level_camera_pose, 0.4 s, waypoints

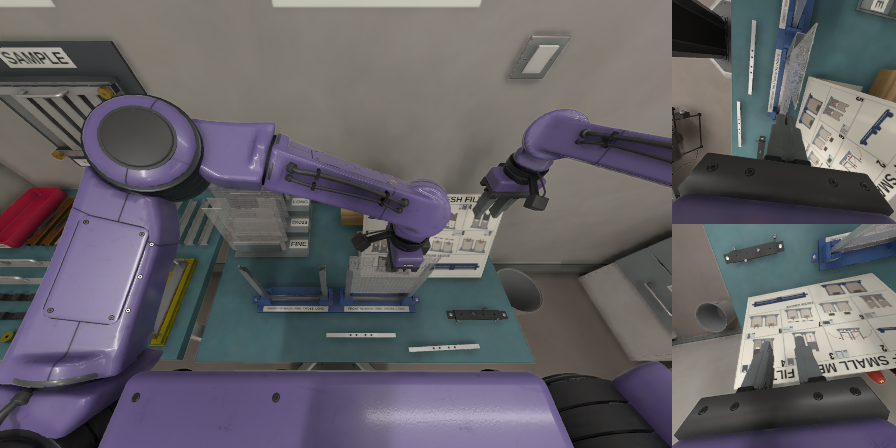R 375 439 347, 0 100 0, -100 0 0, 31. L 129 473 217, 0 100 0, 0 0 100, 1. Base. Head 0 55. Camera 1450, 0 82 57, 100 0 0
R594610337500600500400500500031 L532618304500600500500500600001 B500500500 E500500

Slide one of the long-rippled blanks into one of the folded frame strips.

L532632304500600500501500600000
